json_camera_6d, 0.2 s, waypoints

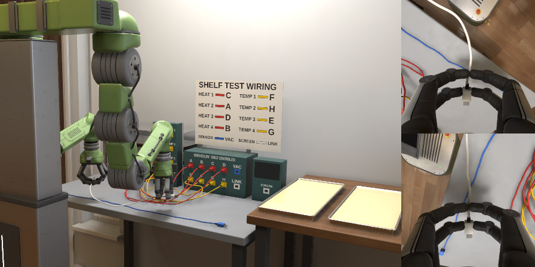R -135 247 1689, 4 99 15, 8 -15 99, 0, tips 19 -6 130, 18 8 131, -18 15 129, -18 -13 130. L -443 209 1840, -1 98 20, -100 0 -7, 0, tips 18 9 131, 18 -5 131, -18 -16 129, -18 12 130. Base. Camera 1351, 1 -99 -14
{"right": {"position": [-0.135, 0.247, 1.689], "rotation": [-0.996, 0.024, 0.085, 0.080, -0.150, 0.985], "gripper": 0.000, "thumb": [0.019, -0.006, 0.130], "index": [0.018, 0.008, 0.131], "middle": [-0.018, 0.015, 0.129], "ring": [-0.018, -0.013, 0.130]}, "left": {"position": [-0.443, 0.209, 1.840], "rotation": [0.067, 0.201, -0.977, -0.998, 0.004, -0.067], "gripper": 0.000, "thumb": [0.018, 0.009, 0.131], "index": [0.018, -0.005, 0.131], "middle": [-0.018, -0.016, 0.129], "ring": [-0.018, 0.012, 0.130]}, "base": [0.000, 0.000, 0.000]}

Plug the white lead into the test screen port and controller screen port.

{"right": {"position": [-0.115, 0.227, 1.689], "rotation": [-0.997, 0.062, -0.041, -0.049, -0.148, 0.988], "gripper": 0.000, "thumb": [0.019, 0.002, 0.124], "index": [0.018, -0.007, 0.121], "middle": [-0.018, 0.003, 0.123], "ring": [-0.018, -0.001, 0.123]}, "left": {"position": [-0.415, 0.196, 1.825], "rotation": [-0.168, 0.207, -0.964, -0.986, -0.029, 0.165], "gripper": 0.000, "thumb": [0.018, 0.000, 0.125], "index": [0.018, 0.010, 0.121], "middle": [-0.018, -0.003, 0.123], "ring": [-0.018, -0.001, 0.122]}, "base": [0.000, 0.000, 0.000]}
